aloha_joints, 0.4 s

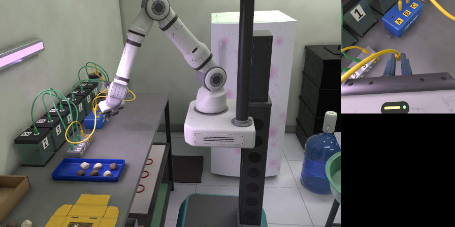R joints -27 31 124 99 -40 -37, 550 92 923, 49 -47 -74, -69 -72 0, 11. Torso joints 518. Base. Camera 7 1367 1518, 17 -90 -41, -99 -16 -5
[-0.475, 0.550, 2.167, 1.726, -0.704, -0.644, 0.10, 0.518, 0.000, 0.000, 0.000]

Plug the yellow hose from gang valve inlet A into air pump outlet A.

[-0.281, 0.628, 2.001, 1.636, -0.641, -0.774, 0.00, 0.518, 0.000, 0.000, 0.000]
